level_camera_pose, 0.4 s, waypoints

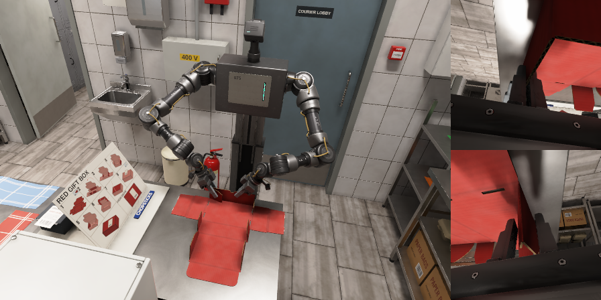R -10 1006 1074, 53 81 -23, 25 11 96, 27. L 96 991 1056, -57 82 7, -20 -6 -98, 3. Base. Camera 1930, 2 57 82, 100 -4 0
R497751519553581477525511596027 L524748514443582507480494402003 B500500500

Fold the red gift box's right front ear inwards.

R498751518553581477525511596001 L524748514443582507479494402000
